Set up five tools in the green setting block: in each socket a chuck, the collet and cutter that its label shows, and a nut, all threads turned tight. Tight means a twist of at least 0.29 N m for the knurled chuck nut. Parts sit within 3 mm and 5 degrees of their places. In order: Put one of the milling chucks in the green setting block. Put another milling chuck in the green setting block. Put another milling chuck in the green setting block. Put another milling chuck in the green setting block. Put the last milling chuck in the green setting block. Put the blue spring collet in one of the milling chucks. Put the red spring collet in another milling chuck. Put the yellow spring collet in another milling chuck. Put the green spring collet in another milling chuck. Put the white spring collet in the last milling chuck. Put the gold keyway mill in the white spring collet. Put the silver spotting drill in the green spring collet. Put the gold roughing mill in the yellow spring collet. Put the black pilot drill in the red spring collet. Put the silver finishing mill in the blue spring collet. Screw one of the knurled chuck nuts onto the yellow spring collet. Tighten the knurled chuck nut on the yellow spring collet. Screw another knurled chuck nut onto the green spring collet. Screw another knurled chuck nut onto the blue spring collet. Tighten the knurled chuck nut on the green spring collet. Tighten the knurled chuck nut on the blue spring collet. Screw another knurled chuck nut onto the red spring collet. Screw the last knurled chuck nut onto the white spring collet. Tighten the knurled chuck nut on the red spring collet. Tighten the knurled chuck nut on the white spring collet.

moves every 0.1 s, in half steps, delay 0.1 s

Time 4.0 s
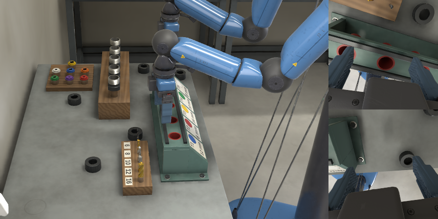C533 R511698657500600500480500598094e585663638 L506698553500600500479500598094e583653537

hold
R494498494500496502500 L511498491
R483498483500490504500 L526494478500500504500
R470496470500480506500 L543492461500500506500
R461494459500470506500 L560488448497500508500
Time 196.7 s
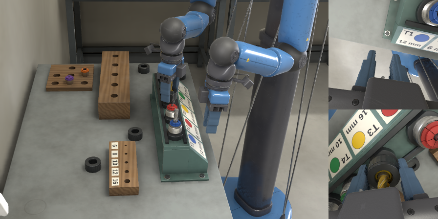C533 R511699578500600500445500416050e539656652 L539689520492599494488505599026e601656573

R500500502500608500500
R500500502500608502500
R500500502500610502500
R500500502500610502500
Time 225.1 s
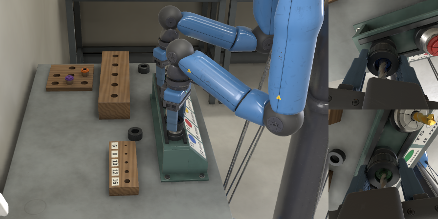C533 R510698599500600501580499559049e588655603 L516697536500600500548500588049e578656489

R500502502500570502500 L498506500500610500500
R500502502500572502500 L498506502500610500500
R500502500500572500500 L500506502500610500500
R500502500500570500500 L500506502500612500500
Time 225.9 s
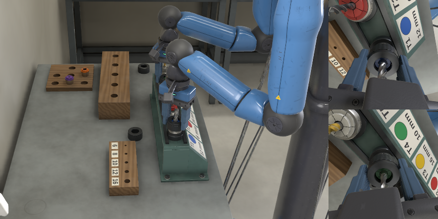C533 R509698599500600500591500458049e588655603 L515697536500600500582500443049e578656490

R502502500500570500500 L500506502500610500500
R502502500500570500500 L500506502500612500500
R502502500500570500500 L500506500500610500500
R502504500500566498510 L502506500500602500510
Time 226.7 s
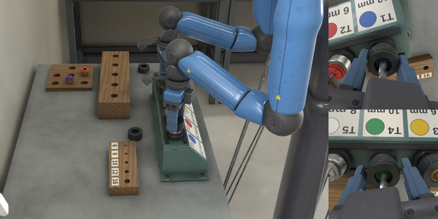C533 R510699599500600500530500405059e588655603 L515697536500600500465500406049e578656490

R498498500500394500500 L500502500500404500500
R500500500500392500500 L500500500500402500500
R500500500500392500500 L500500500500400500500
R500500500500390500500 L500500500500400500500
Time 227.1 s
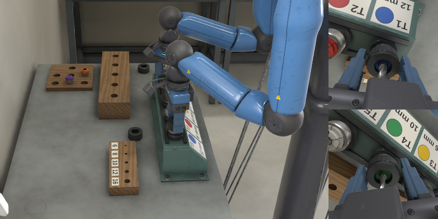C533 R510698599500600501586500449056e588655603 L515698536500600500531500405056e578656489

R500500500500390500500 L500498500500402500500
R500500500500392500500 L500498500500400500500
R500500500500392500500 L500500500500400500500
R500500500500392498500 L500500500500402500500
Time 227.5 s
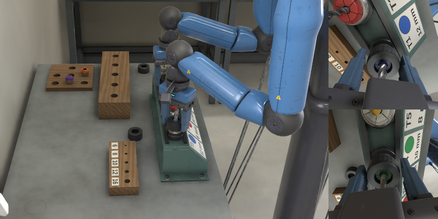C533 R510698599500600500595500530056e588655603 L515698536500600500589500454056e578656489

R500500500500392498500 L500500500500402500500
R500498500500392500500 L500500500500400500500
R500498500500390500500 L502500500500400500500
R502500500500390500500 L502500500500400500500
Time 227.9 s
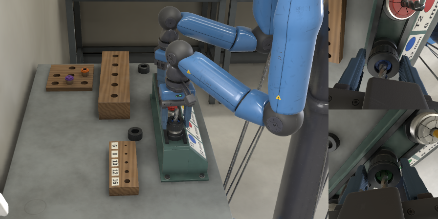C533 R510698599500600500542500591056e588655603 L515698536500600500596500528056e578656489

R500500500500392500500 L500500500500400500500
R500500500500392500500 L500500500500402500500
R500500500500390500500 L500500500500402500500
R500500500500398500483 L500500500500408500483
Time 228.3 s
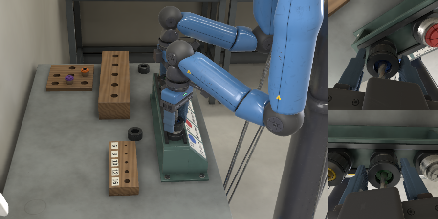C533 R510698599500600500460500592056e588655603 L515698536500600500550500586056e578656489

R500500500500436500500 L500500500500440500500
R500500500500476500500 L500500500500478500500
hold
hold
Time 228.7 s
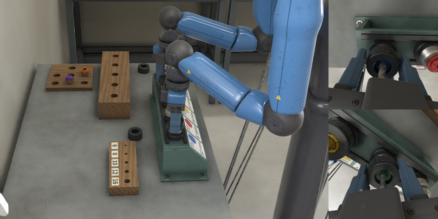C533 R509698599500600500421500561049e588655603 L515698536500600500507500600050e578656489

hold
hold
R502500500500548500500 L500498500500542500500
R502500500500594500500 L500500500500586500500
R502500500500608500500 L500500500500600500500
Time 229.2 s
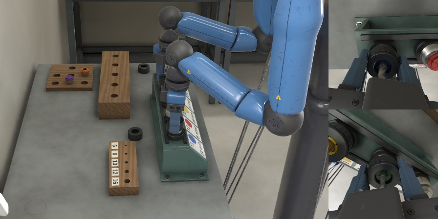C533 R510698599500600500431500572049e588655603 L515698536500600500520500598049e578656489

R502500500500608500500 L500500500500600500500
R502500500500608500500 L500500500500600500500
R502500500500610500500 L500500500500600500500
R502500498500610500500 L500500500500600500500
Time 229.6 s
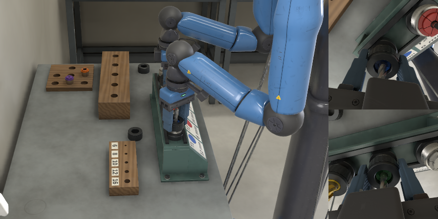C533 R509698599500600500506500600049e588655603 L515698536500600500582500557049e578656489

R502500498500608500500 L500500500500600500500
R502500498500608500500 L500500500500600500500
R502500498500608500500 L500500500500600500500
R500500498500608500500 L500500500500600500500
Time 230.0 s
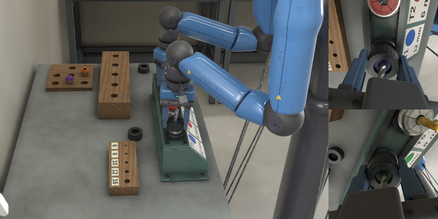C533 R510698600500600500578500562049e588655603 L516698536500600500599500484049e578656489

R500500498500610500500 L500500500500600500500
R500500498500610500500 L500500500500600500500
R500500498500608500500 L500500500500600500500
R500500498500608500500 L500498500500600500500
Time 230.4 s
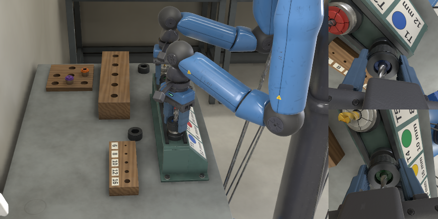C533 R510698600500600500599500483049e588655603 L516698536500600500560500420049e578656489

R500500498500608500500 L500498500500600500500
R500500498500610502500 L500500500500602500500
R500500498500602502510 L500500500500594500510
R500500498500564500507 L500498500500558500507
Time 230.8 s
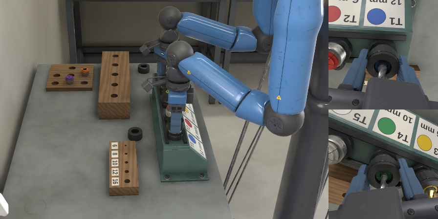C533 R510699599500600500554500416049e588655603 L516698536500600500486500401049e578656489

R500500500500516500500 L498498500500516500500
R500500500500458500500 L500500500500462500500
R500500498500412500500 L502500500500420500500
R500500498500394500500 L500500500500404500500
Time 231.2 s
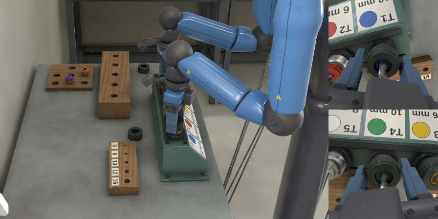C533 R510699600500600500542500409056e588655603 L515698536500600500474500403056e578656489

R500498500500392500500 L500500500500400500500
R500498500500392500500 L500500500500400500500
R500500500500390500500 L500500500500402500500
R500500500500390500500 L500500500500402500500
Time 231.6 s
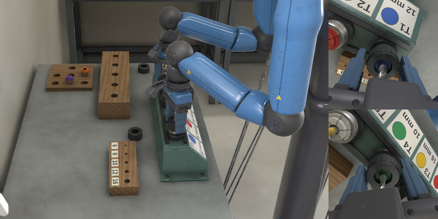C533 R510698599500600500595500468056e588655603 L515698536500600500547500412056e578656489

R500500500500392500500 L500500500500400500500
R500500500500392500500 L500500500500400500500
R500500500500392500500 L500498500500400500500
R500500500500392500500 L500498500500402500500
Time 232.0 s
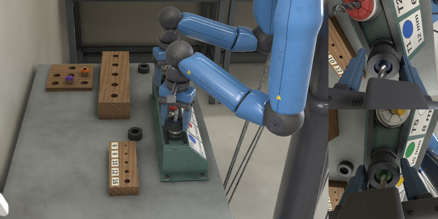C533 R510699599500600501587500549056e588655603 L515698536500600500595500468056e578656489

R500498500500392498500 L500500500500402500500
R500498500500390498500 L500500500500400500500
R500500500500390500500 L500500500500400500500
R500500500500392500500 L500500500502402500500
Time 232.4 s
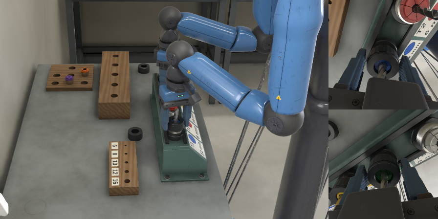C533 R510698599500600500522500598056e588655603 L515698536500600500590500543056e578656489

R500500500500392500500 L500500500502402500500
R500500500500390500500 L502498498500400498500
R500500500500392500500 L502498500500400498500
R500500500500392500500 L500500500500400500500
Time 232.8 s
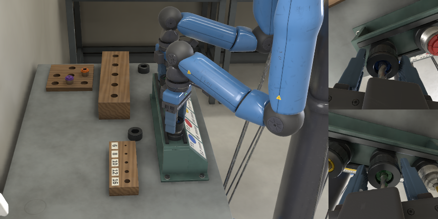C533 R510699599500600500442500581056e588655603 L515698536500600500536500593056e578656489

R500500500500398500483 L500500500500408500483
R500498500500436500500 L500500500500442500500
R500498500500476500500 L500500500500478500500
hold
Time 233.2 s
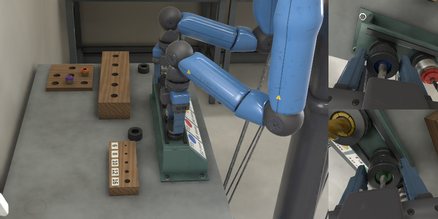C533 R510699599500600500404500526056e588655603 L515698536500600500474500597056e578656489

hold
hold
hold
hold
R502500500500546500500 L500500500500542500500
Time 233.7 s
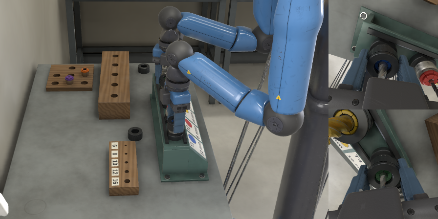C533 R510699599500600500403500524049e588655603 L515698536500600500472500596050e578656489

R502500500500594500500 L500500500500586500500
R502500500500608500500 L500500500500598500500
R502500500500610500500 L500500500500598500500
R502500500500610500500 L500500500500600500500
